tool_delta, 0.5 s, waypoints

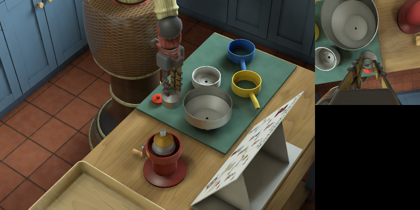R -4 1320 1384, 0 100 0, -70 0 -71, 34. Camera 1444, -3 71 70, 100 4 0

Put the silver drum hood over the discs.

R519524392500500500496
